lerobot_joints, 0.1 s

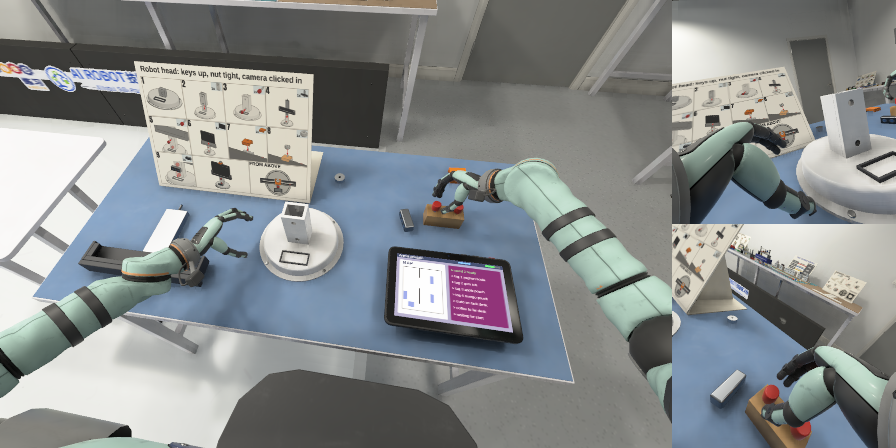R joints 42 35 -32 75 78 -60 29, 586 -150 75, -12 38 -92, 96 29 0, 35, tips 13 16 105, 18 63 106, 3 63 106. L joints 0 56 -26 102 -18 3 100, 442 277 56, 35 -61 -71, -91 -6 -40, 69, tips 13 2 104, 18 -80 105, 3 -80 105. Torso joints 258. Base. Camera 124 13 632, 55 10 -83, 16 -99 -2
{"right_j1.pos": 42.4, "right_j2.pos": 34.6, "right_j3.pos": -31.7, "right_j4.pos": 74.5, "right_j5.pos": 78.0, "right_j6.pos": -59.6, "right_j7.pos": 29.1, "right_grip.pos": 44, "right_thumb_x.pos": 12.6, "right_thumb_y.pos": 15.6, "right_thumb_z.pos": 104.8, "right_index_x.pos": 17.9, "right_index_y.pos": 63.3, "right_index_z.pos": 105.7, "right_middle_x.pos": 3.2, "right_middle_y.pos": 63.4, "right_middle_z.pos": 105.8, "left_j1.pos": -0.4, "left_j2.pos": 55.8, "left_j3.pos": -26.0, "left_j4.pos": 101.7, "left_j5.pos": -17.8, "left_j6.pos": 3.3, "left_j7.pos": 100.1, "left_grip.pos": 85, "left_thumb_x.pos": 12.7, "left_thumb_y.pos": 1.5, "left_thumb_z.pos": 104.3, "left_index_x.pos": 17.9, "left_index_y.pos": -79.5, "left_index_z.pos": 105.0, "left_middle_x.pos": 3.2, "left_middle_y.pos": -79.8, "left_middle_z.pos": 105.2, "t1.pos": 257.8, "forward.pos": 0.0, "left.pos": 0.0, "turn_left.pos": 0.0}

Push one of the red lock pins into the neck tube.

{"right_j1.pos": 42.0, "right_j2.pos": 33.4, "right_j3.pos": -32.1, "right_j4.pos": 73.2, "right_j5.pos": 76.7, "right_j6.pos": -58.0, "right_j7.pos": 27.9, "right_grip.pos": 31, "right_thumb_x.pos": 12.6, "right_thumb_y.pos": 23.6, "right_thumb_z.pos": 104.8, "right_index_x.pos": 17.9, "right_index_y.pos": 56.8, "right_index_z.pos": 105.7, "right_middle_x.pos": 3.2, "right_middle_y.pos": 56.4, "right_middle_z.pos": 105.8, "left_j1.pos": -0.5, "left_j2.pos": 55.8, "left_j3.pos": -26.0, "left_j4.pos": 101.7, "left_j5.pos": -17.8, "left_j6.pos": 3.4, "left_j7.pos": 100.0, "left_grip.pos": 85, "left_thumb_x.pos": 12.9, "left_thumb_y.pos": 1.5, "left_thumb_z.pos": 104.3, "left_index_x.pos": 17.9, "left_index_y.pos": -79.6, "left_index_z.pos": 105.0, "left_middle_x.pos": 3.3, "left_middle_y.pos": -79.4, "left_middle_z.pos": 105.2, "t1.pos": 257.8, "forward.pos": 0.0, "left.pos": 0.1, "turn_left.pos": 0.0}
